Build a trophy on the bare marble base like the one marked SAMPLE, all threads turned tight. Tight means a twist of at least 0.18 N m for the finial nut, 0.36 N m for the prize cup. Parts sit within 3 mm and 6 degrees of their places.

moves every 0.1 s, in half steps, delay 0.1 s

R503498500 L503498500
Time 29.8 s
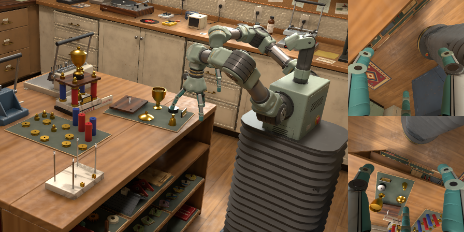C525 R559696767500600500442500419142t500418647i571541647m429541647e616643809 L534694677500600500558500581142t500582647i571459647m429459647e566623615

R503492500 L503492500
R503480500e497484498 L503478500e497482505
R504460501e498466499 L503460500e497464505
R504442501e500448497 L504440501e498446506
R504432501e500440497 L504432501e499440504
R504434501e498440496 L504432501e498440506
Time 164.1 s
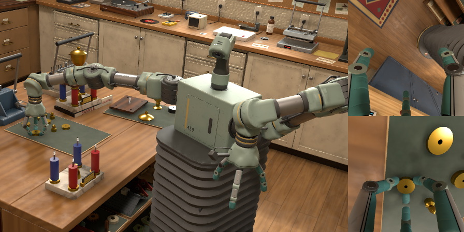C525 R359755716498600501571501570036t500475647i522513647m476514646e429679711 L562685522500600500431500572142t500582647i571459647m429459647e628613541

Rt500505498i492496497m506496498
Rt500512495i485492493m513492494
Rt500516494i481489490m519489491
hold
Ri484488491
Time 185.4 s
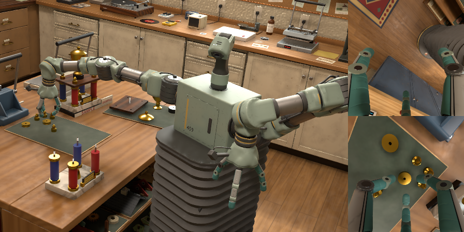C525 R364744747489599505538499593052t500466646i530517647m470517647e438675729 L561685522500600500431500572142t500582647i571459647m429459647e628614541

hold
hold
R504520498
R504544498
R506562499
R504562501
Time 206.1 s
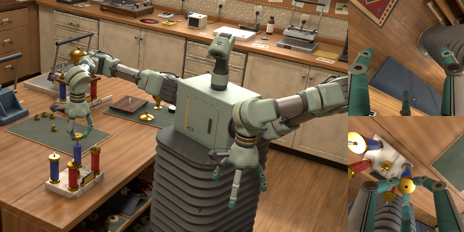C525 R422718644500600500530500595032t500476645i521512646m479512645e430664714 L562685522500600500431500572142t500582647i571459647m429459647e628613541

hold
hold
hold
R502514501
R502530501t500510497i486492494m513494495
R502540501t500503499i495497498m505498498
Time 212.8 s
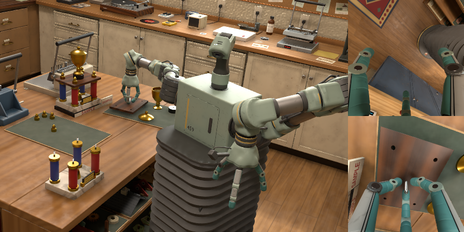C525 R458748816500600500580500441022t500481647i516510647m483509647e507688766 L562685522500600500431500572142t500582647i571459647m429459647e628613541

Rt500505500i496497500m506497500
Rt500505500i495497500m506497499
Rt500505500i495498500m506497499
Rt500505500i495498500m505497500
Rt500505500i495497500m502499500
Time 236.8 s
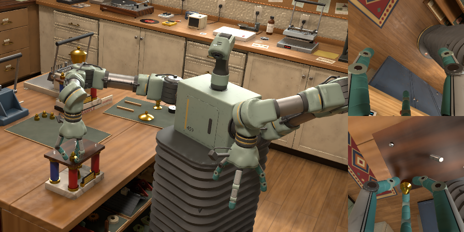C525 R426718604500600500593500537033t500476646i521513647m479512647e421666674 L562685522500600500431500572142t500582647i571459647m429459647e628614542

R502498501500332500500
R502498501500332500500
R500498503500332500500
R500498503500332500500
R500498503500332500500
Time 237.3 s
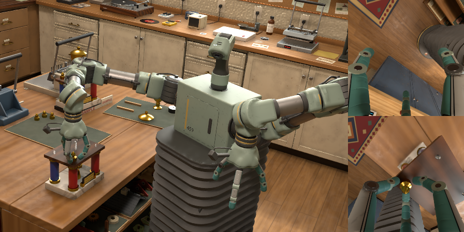C525 R426718604500600500508500600033t500476646i521513647m479512647e422660674 L562685522500600500431500572142t500582647i571459647m429459647e628614542

R502498501500332500500
R502498501500332500500
R502500501500332500500
R500502503500330500500
R500504503500330500500
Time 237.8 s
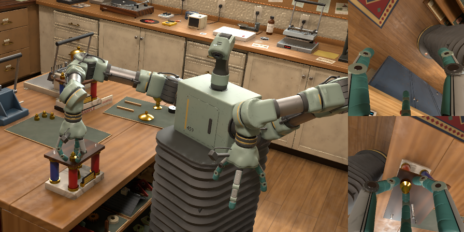C525 R426719604499600500414499551033t500476646i521513647m479512647e423656674 L562685522500600500431500572142t500582647i571459647m429459647e628614542

R500502503500332500500t500504501i495497500m505497500
R502500501500332500500
R503500502501354498500t500505500i495497499m505497499
R502498501500400500500t500506500i495497500m505497500
Rt500506500i499499500m505497500
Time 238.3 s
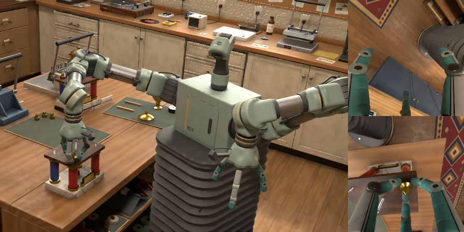C525 R426719604500600500410500456024t500480647i517511647m483509647e424652674 L562685522500600500431500572142t500582647i571459647m429459647e628614542

Rt500502499i498497499m503499499
Rt500505497i493495496m508497496
Ri492495496m509496495
Rt500504498i494497497m507497497
R500498503500522500500m506498497
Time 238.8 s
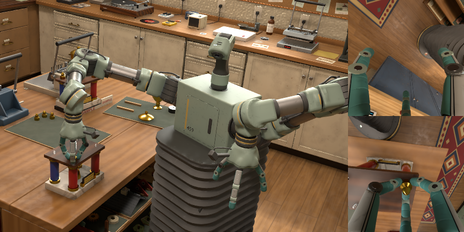C525 R426719604500600500423500437020t500481647i516509647m484508647e424651674 L562685522500600500431500572142t500582647i571459647m429459647e628614541

R500498503500568500500
R500498503500616500500
R500498503500648500500
R502498501500662500500i492499497
R499498502500666500500t500505498m506496497
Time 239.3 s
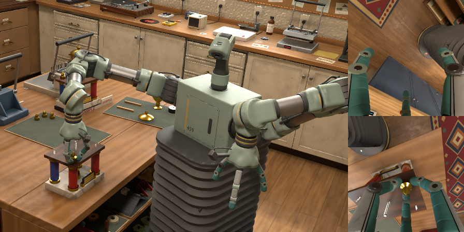C525 R426719604500600500401500488021t500482647i517508647m485509647e423653674 L562685522500600500431500572142t500582647i571459647m429459647e628614542

R499498502500668500500t500506497i491499496m507495496
R499498502500668500500i490499496
R499498502500668500500m508495496
R499498502499668502500
R499498502499668502500
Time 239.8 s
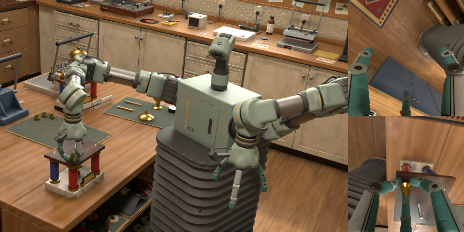C525 R426719604500600500445500584020t500482646i516509646m484509646e423657674 L562685521500600500431500572142t500582647i571459647m429459647e628614542

R500498503500670500500
R500498503500670500500
R500498503500670500500t500503499i494501498m506496497
R500498503500668500500
R500498503500668500500m506495497
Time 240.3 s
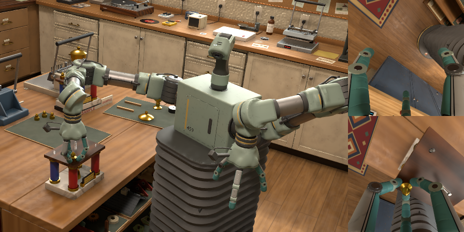C525 R426719604500600500551500586021t500482646i516509646m484510647e422662674 L562685522500600500431500572142t500582647i571459647m429459647e628614542

R500498503500668500500
R500498503500668500500
R500498503502668501500
R500498503502670501500
R500498503500670500500t500504499i493499498
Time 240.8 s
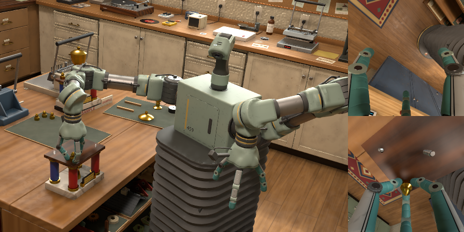C525 R426719604500600500600500492021t500482646i516510646m484509647e421667674 L562685522500600500431500572142t500582647i571459647m429459647e628614542

R500498503500670500500
R500498503500668500500e500542490 Le495500497
R500498503500668500500
R500498503500668500500t500504498i492498497m507493496
R500498503500668500500i491498496m508493496
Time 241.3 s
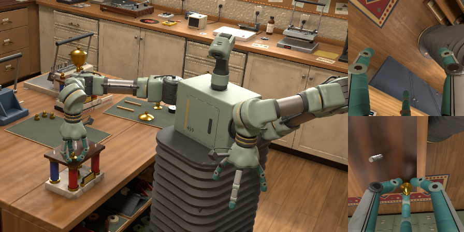C525 R426719604500600500536500407021t500483647i516510647m484510647e421674673 L562685522500600500431500572142t500582647i571459647m429459647e628614541

R500496503500624500500t500502499i495499498m505496498
R499492502500532500500t500501500i499500500m501500500
R499490502500438500500t500499500i501501500m499501500
R499490502500374500500t500497500i502502500m497501500
R499492502500344500500t500496500i503502500m496502500
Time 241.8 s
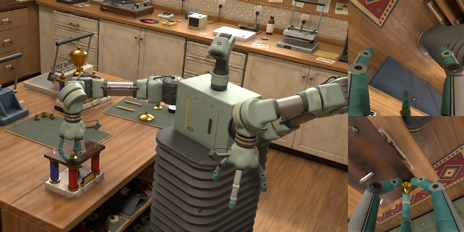C525 R426719604500600500498500400023t500481647i518511647m483510647e421678672 L562685522500600500431500572142t500582647i571459647m429459647e628614541

R500496503500336500500t500495500i504502500m496502500
R502496501500332500500i503501500
R502496501500332500500
R502496501500332500500i500499500
R502498501500332500500
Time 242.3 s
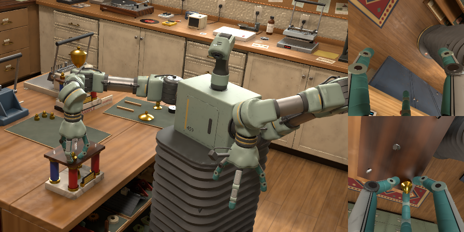C525 R426718604500600500587500451033t500476647i521513647m479512647e421670673 L562685522500600500431500572142t500582647i571459647m429459647e628614541

R503498502500332500500
R503498502500332500500
R502498504498332499500
R500498503498332499500
R500498503500332500500
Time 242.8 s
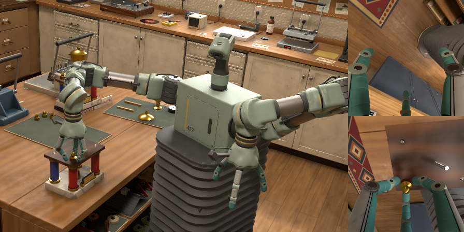C525 R426718604500600500582500557032t500476647i521512647m479512647e422664674 L562685522500600500431500572142t500582647i571459647m429459647e628614541

R500496503500332500500
R502496501500332500500
R502498501500332500500
R502498501500332500500
R500498503500332500500
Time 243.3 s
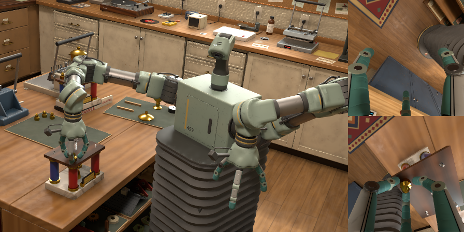C525 R426718604500600500485500599032t500476647i521512647m479512647e422659674 L562685522500600500431500572142t500582647i571459647m429459647e628614541

R500498503500332500500
R500500503500332500500
R502502501498332499500
R502502501500332500500
R502502501500332500500t500506500i495497500m505497500
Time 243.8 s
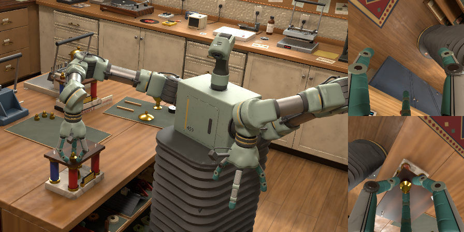C525 R426719604500600500405500531032t500476647i521512647m479512647e423654674 L562685522500600500431500572142t500582647i571459647m429459647e628614541

R500502503500330500500
R500500503500354500500t500506500i495497500m505497500
R500498503500400500500t500506500i495497500m505497500
Rt500501499i499499499m505497499
Rt500503498i497496498m503498498
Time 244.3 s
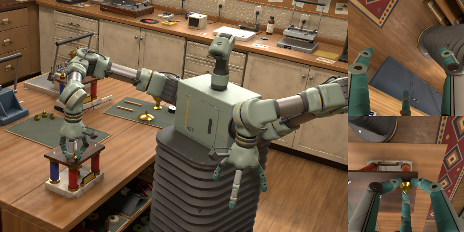C525 R426719604500600500419500441022t500481648i516511648m484509647e424651674 L562685522500600500431500572142t500582647i571459647m429459647e628614541

Rt500506497i493494496m506496496
hold
hold
R500498503500548500500
R500498503500598500500t500506498
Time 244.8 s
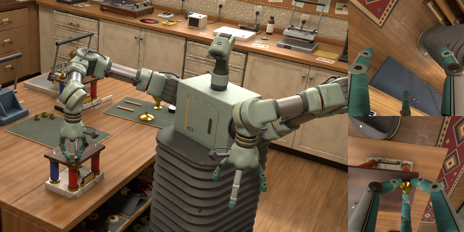C525 R426719604500600500422500437021t500481647i516511647m485509646e424651674 L562685521500600500431500572142t500582647i571459647m429459647e629614541

R500498503500642500500
R500498503500660500500
R502498501500666500500
R502498501500668500500t500507497i491496496m505495497
R502498501500668500500
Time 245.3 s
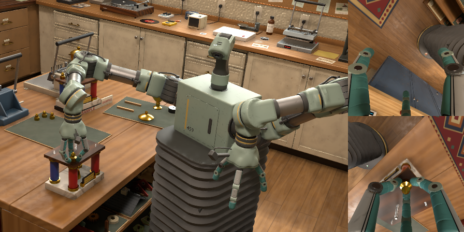C525 R426719604500600500403500523020t500481647i516509647m486510646e423654674 L562685522500600500431500572142t500582647i571459647m429459647e629614541

R502498501500668500500t500506498i492497497m504495498
R502498501500668500500m505494498
R502498501500668500500
R502498501500668500500
R502498501502668501500t500507497i492495496m506494496
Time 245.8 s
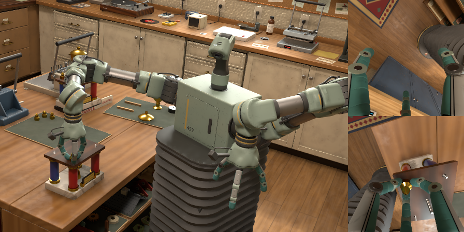C525 R426719604500600500478500598020t500482647i515510647m485509647e422658674 L562685522500600500431500572142t500582647i571459647m429459647e628614541

R502500501502670501500
R500500503502670501500
R500498503500670500500t500506498i493496497m505494497
R500498503500668500500
R499500502500668500500
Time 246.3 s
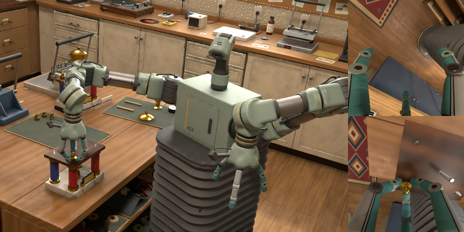C525 R426719604500600500578500562020t500482647i515510647m485509647e422663674 L562685522500600500431500572142t500582647i571459647m429459647e628614541

R499500502500668500500
R499500502500670500500e497542493
R500500503500670500500t500506497i492495496m506493496
R500500503500668500500t500507497m507492496
R500500503500668500500i491494496
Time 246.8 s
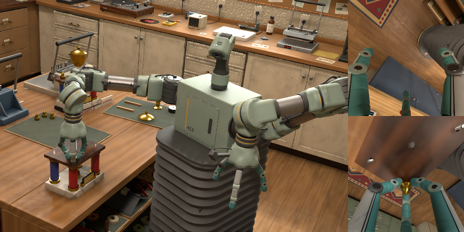C525 R426719604500600500590500457020t500482647i515510647m485510647e421670674 L562685522500600500431500572142t500582647i571459647m429459647e628614541

R500500503500668500500
R500500503500670500500
R500500503500670500500t500508497
R499498504500652500500t500506498i493496497m505494497
R500496503500570500500t500502499i497499499m502498499
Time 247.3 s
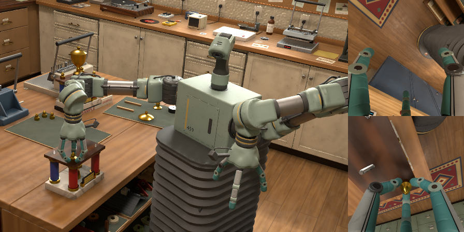C525 R426719604500600500502500400020t500482647i515510647m485509647e421677672 L562685521500600500431500572142t500582647i571459647m429459647e628614541

R500492503500472500500t500499500i501500500m499500500
R500492503500394500500t500498500i502501500m498501500
R500492503500354500500t500497500i503501500m497501500
R500494503500338500500t500496500i503501500m496502500
R502496501500334500500t500496500i504502500m496502500
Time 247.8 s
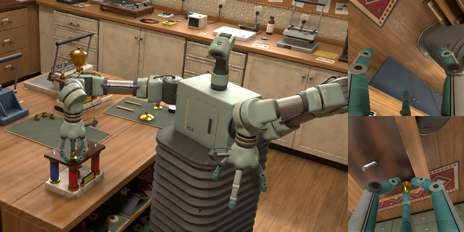C525 R426719604500600500530500405026t500479647i518511647m483511647e421675672 L562685522500600500431500572142t500582647i571459647m429459647e628614541

R502496501498332499500
R502496501500332500500t500499499i502500499
R500496503500332500500
R500498503500332500500
R500498503500332500500
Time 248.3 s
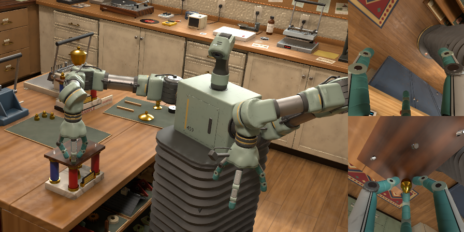C525 R426718604500600500599500485033t500476647i521512646m479512647e421668674 L562685522500600500431500572142t500582647i571459647m429459647e628614541

R500498503500332500500
R502498501500332500500
R503496502500332500500
R502496501500332500500
R500496503500332500500
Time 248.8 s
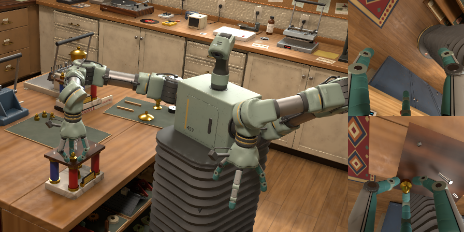C525 R426718604500600500557500582033t500476646i522512646m479513647e422662674 L562685522500600500431500572142t500582647i571459647m429459647e628614541

R500498503500332500500
R500498503500332500500
R502498501500332500500
R502498501500332500500
R502500501500332500500
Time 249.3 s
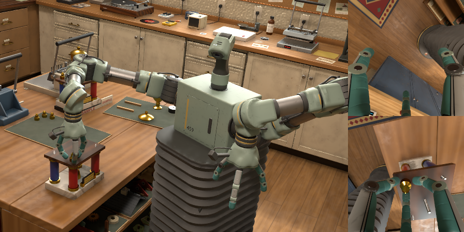C525 R426718604500600500452500588033t500476646i522512646m479513647e423657674 L562685522500600500431500572142t500582647i571459647m429459647e628614541

R502500501500332500500
R500502503501332498500
R500502503501332498500t500504500i497498500m504497499
R500502503500330500500t500505500i496498500m505497499
R500500503498338499500m505497500
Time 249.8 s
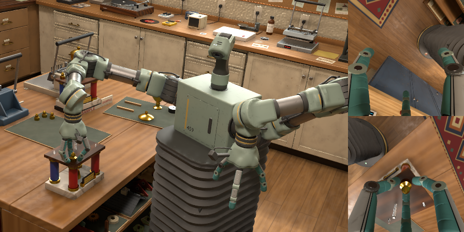C525 R426719604500600501400500495029t500478646i520511646m481511647e423653674 L562685522500600500431500572142t500582647i571459647m429459647e628614541

R500500503500380500500t500505500i496498500m504498500
R502498501500430500500t500505500i496498500m504498500
R502498501t500501500i500499500m501500500
Rt500503498i496496498m505498498
Rt500506496i492494495m509495495
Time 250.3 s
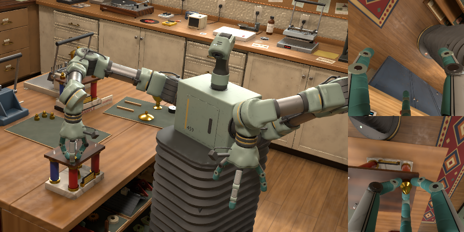C525 R426719604500600500422500437022t500481647i517511647m484509647e424651674 L562685522500600500431500572142t500582647i571459647m429459647e628614541

hold
R500498503500508500500i493495496m508496496
R500498503500550500500t500506498
R500498503500598500500
R500498503500638500500
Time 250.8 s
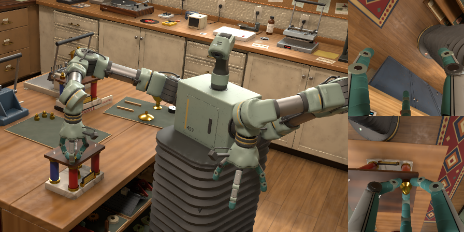C525 R426719604500600500416500446020t500482646i517509646m485509646e424651674 L562685522500600500431500572142t500582647i571459647m429459647e628614541

R502498501500656500500
R502498501500664500500
R502498501500666500500
R502498501499668502500
R502498501499670502500
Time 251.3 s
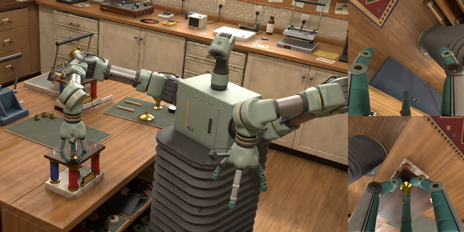C525 R426719604501600501410500544020t500482646i517509646m486510646e423654674 L562685522500600500431500572142t500582647i571459647m429459647e628614541

R500498500499670502500
R499498502500670500500i492497497m506494497
R499498502500668500500
R499498502500668500500
R499498502500668500500
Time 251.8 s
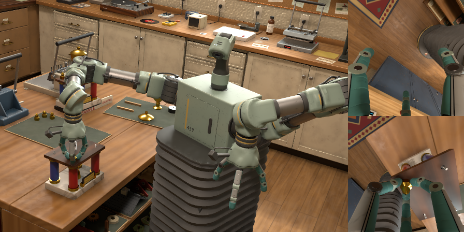C525 R426719604500600500500500600020t500482646i516509646m485509646e422659674 L562685522500600500431500572142t500582647i571459647m429459647e628614541

R500498503500668500500
R500498503500670500500
R500498503502670501500
R500498503502670501500
R500498503500668500500i494496497m506493496
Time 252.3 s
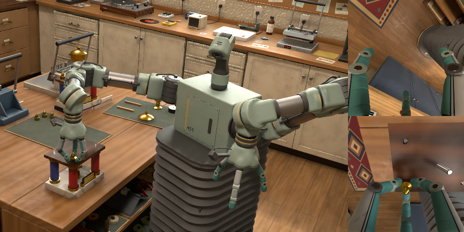C525 R426719604500600500590500544020t500482646i516509646m485510646e422664674 L562685521500600500431500572142t500582647i571459647m429459647e628614541

R500498503500668500500
R500498503500668500500
R500498503500670500500
R500498503500670500500
R500498503500668500500e501542488 Le497500498
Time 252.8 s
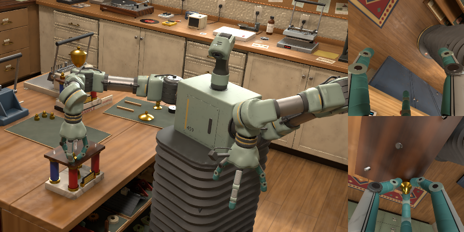C525 R426719604500600500579500438020t500482646i516509646m485509646e421670674 L562685521500600500431500572142t500582647i571459647m429459647e628614541

R500498503500668500500
R500498503500668500500
R500496503500654500500t500504498i495497498m505494497
R500494503500574500500t500502499i498499499m501498499
R502490504500480500500t500499500i501500500m499500500
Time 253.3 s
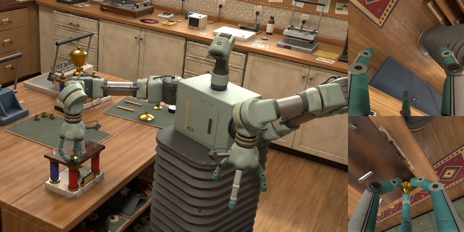C525 R426719604500600500483500401020t500482646i516509646m485509646e421677672 L562685522500600500431500572142t500582647i571459647m429459647e629614541

R502488504500402500500t500498500i502501500m498501500
R500490503498364499500t500497500i503502500m497502500
R500494503498348499500t500496500i503502500m497502500
R500498503500344500500t500497500i502501500
R502498501500344500500m498501500
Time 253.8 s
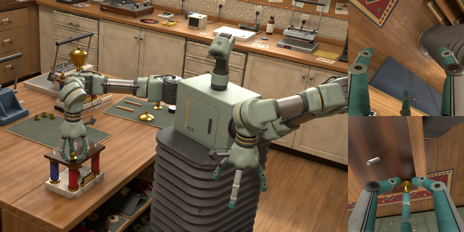C525 R426718604500600500545500411029t500477646i520512646m481511647e421674673 L562685522500600500431500572142t500582647i571459647m429459647e629614541

R502498501500344500500t500499500
R502498501500344500500
R500496503500344500500i501500500m499500500
R500496503500342500500
R500496503500342500500
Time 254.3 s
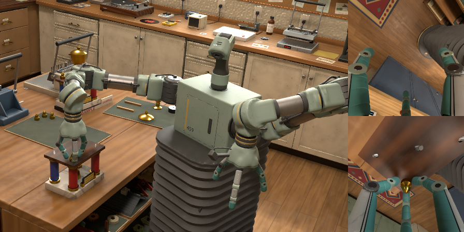C525 R426718604500600500600500493032t500476647i521512646m479512647e421667674 L562685522500600500431500572142t500582647i571459647m429459647e628614541

R502498501500342500500
R502498501500344500500
R502498501500344500500
R500498503500344500500
R500498503498342499500
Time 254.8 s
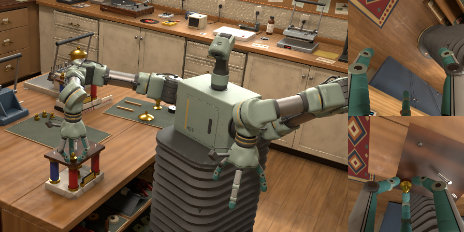C525 R426718604500600501556500583032t500476647i521512646m479512647e422662674 L562685522500600500431500572142t500582647i571459647m429459647e628614541

R500498503498342499500
R502496501498342499500
R502498501500344500500
R502498501500344500500
R500502503500344500500
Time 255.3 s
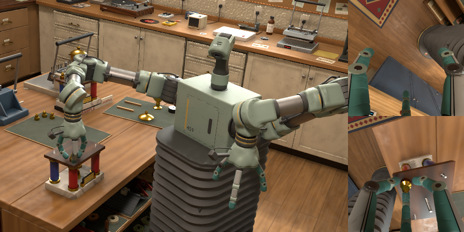C525 R426718604500600500467500594032t500476647i521512646m479512647e423657674 L562685522500600500431500572142t500582647i571459647m429459647e628614541

R500502503500342500500
R500504503500342500500t500504500i497498500m504498500
R502502501500342500500t500505500i496498500
R502500501498350499500t500505500i496498500m504497500
R500500503498390499500t500505500i496498500m504497500
